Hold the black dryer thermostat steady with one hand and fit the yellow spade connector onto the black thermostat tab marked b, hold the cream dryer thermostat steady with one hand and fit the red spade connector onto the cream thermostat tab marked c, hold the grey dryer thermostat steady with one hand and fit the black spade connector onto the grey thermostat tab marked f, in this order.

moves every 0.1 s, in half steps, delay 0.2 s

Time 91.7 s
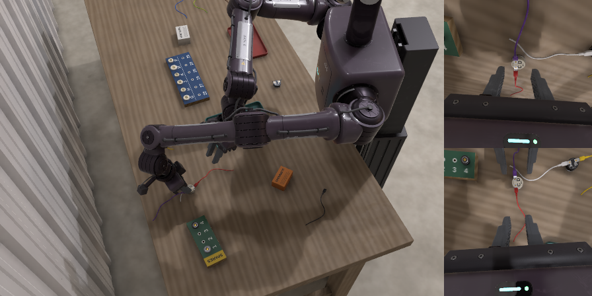C556 R478817453468592479443498582024e509736538 L456833437531593519447500585044e511745427

R506488581503512486500e506468554 L529428484500496500500e522446477
R505494568502510490500e504484545 L523444481500496500500
R504498540e502498526 L515470486
R501500513500502497500 L507490496
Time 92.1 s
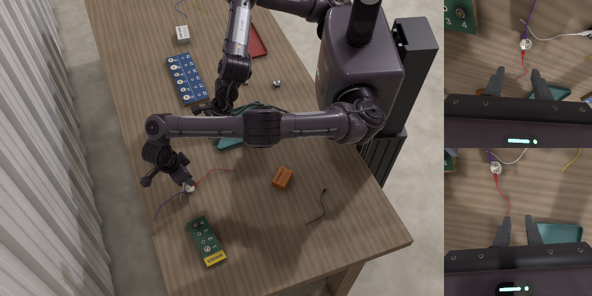C556 R479813468477596485453503588024e509731549 L461817435529594520445500583044e517730417

R500500503501500499500
hold
hold
R504498502
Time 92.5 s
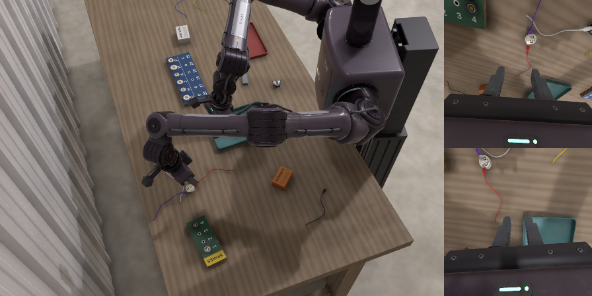C556 R479813473480597486455503589024e509730553 L462813433529594520444499583044e518728416

hold
R503498500
hold
L503500503
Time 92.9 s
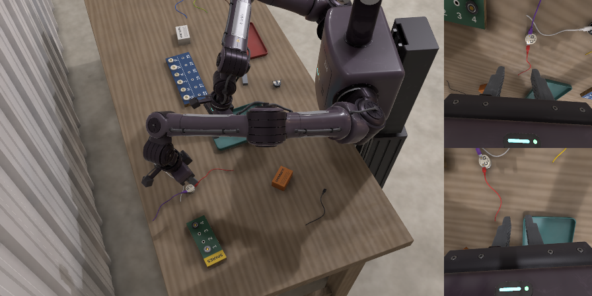C556 R480813473480597486455503589024e510730553 L462813433529594520444500583044e518728416

hold
hold
L504498502 B498499502
B491496506
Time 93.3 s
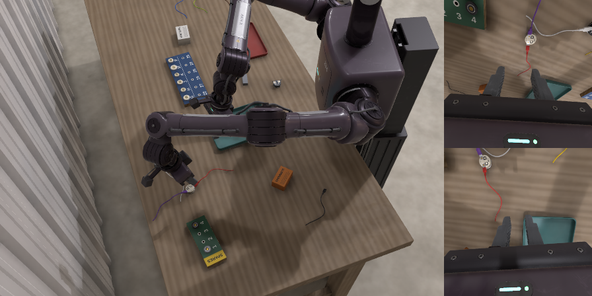C556 R480813472480597486455503589024e510730553 L462813433529594520444500583044e518728416

B481491513
B471485521
B463480527
B455477532
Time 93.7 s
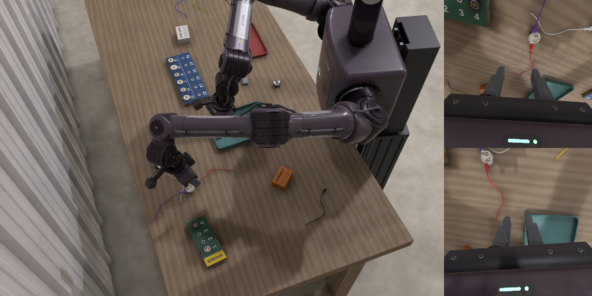C556 R483814472480597486453503588024e512730553 L466814432529593521442500582044e524728416

B450474536
B446472540
B444470542
B443470542
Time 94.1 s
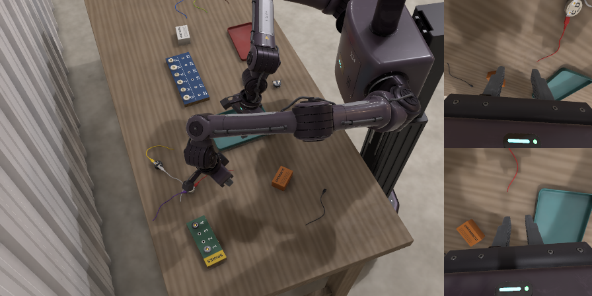C556 R506813472481597484445503583024e526730556 L493813431526594523435499576044e551728420

B444470541
B447472540
B451474537
B457477532
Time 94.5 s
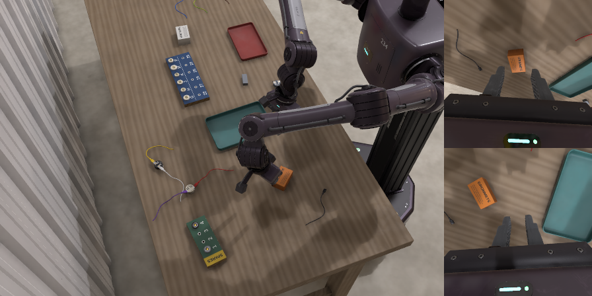C556 R534813475483597482434503575024e543730560 L526813432523594526425499567044e585728430

B464481526
B472486520
B481491514
B491496507
